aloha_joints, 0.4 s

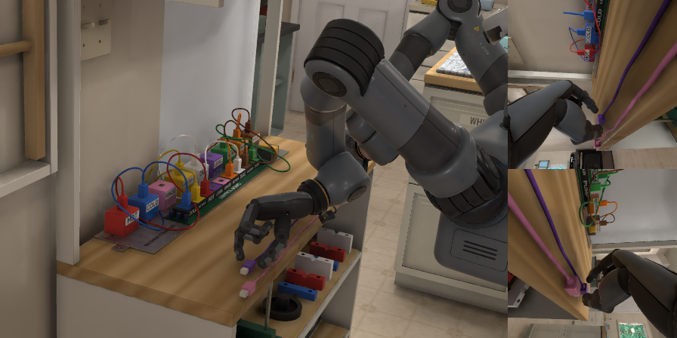R joints 130 52 -125 129 -120 95 -92, 462 -228 25, 13 -76 -63, 97 -4 24, 10, tips 17 28 124, 25 65 125, 6 44 75, -13 40 66. L joints 138 69 -141 141 -118 101 -86, 374 338 25, -12 76 -64, -91 -34 -24, 11, tips 17 -27 123, 25 -66 125, 6 -44 75, -13 -40 67. Torso joints 454. Base. Camera -200 1351 607, 47 -81 -34, -85 -53 8
[2.403, 1.200, -2.457, 2.455, -2.060, 1.759, -1.499, 0.11, 0.017, -0.027, 0.123, 0.025, -0.066, 0.125, 0.006, -0.044, 0.075, -0.013, -0.040, 0.067, 2.268, 0.916, -2.177, 2.259, -2.087, 1.665, -1.603, 0.10, 0.017, 0.028, 0.124, 0.025, 0.065, 0.125, 0.006, 0.044, 0.075, -0.013, 0.040, 0.066, 0.454, 0.000, 0.000, 0.000]

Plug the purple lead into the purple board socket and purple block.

[2.372, 1.181, -2.453, 2.451, -2.069, 1.756, -1.471, 0.02, 0.017, -0.034, 0.123, 0.024, -0.059, 0.125, 0.006, -0.044, 0.074, -0.013, -0.040, 0.067, 2.247, 0.900, -2.181, 2.254, -2.099, 1.665, -1.581, 0.00, 0.017, 0.033, 0.124, 0.024, 0.057, 0.125, 0.006, 0.044, 0.074, -0.013, 0.040, 0.067, 0.454, 0.000, 0.000, 0.000]
